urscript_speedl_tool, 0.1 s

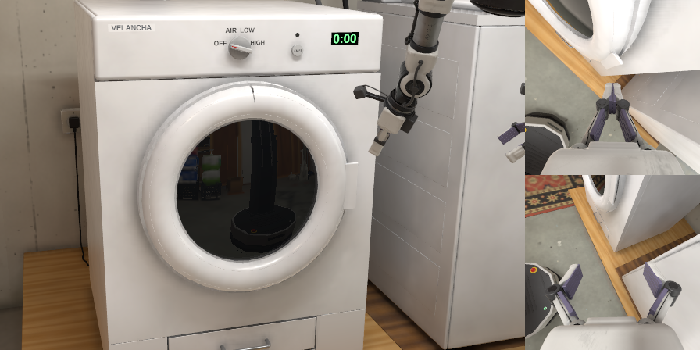R 568 400 1577, -73 65 20, 12 -16 98, 96. L 272 404 1588, -26 84 48, 44 -33 83, 0. Camera 1267, 0 29 96, 100 -2 0

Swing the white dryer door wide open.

speedl(in_tool([0.000, 0.000, 0.000, 0.00, 0.00, 0.00]), a=5) # right
rq_move(0) # right
speedl(in_tool([0.035, 0.090, 0.145, -0.13, 0.32, -0.09]), a=5) # left
rq_move(255) # left
